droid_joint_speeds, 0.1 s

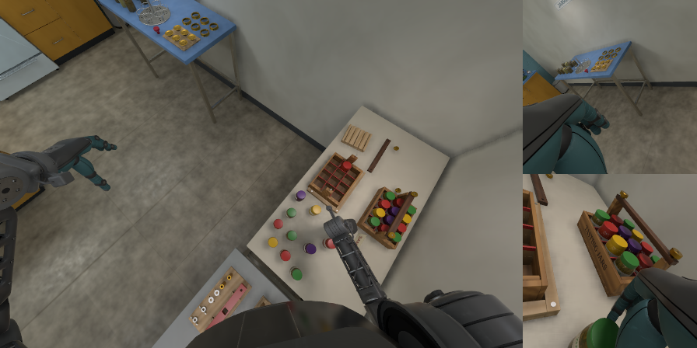R joints -35 11 0 102 -28 -77 111, 198 -406 878, 0 1 -100, -11 -99 -1, 26, tips 15 17 124, 15 73 125, 6 43 74, -10 40 66. L joints 8 62 8 130 56 -89 31, 461 363 1350, 0 0 -100, -100 0 0, 96, tips 15 12 123, 21 -106 124, 4 -106 125, -13 -107 122. Torso joints 645. Base. Camera 213 -10 1781, 33 -6 -94, -18 -98 0

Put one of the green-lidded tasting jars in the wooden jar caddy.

[-0.02, 0.01, 0.01, 0.04, 0.01, -0.02, -0.02, 0.91, 0.013, 0.072, -0.020, 0.011, -0.073, -0.030, 0.000, 0.000, 0.000, 0.000, 0.000, 0.000, 0.00, 0.00, 0.00, 0.00, 0.00, 0.00, 0.00, 0.00, 0.000, 0.000, 0.000, 0.000, 0.000, 0.000, 0.000, 0.000, 0.000, 0.000, 0.000, 0.000, 0.000, 0.000, 0.000, 0.00]
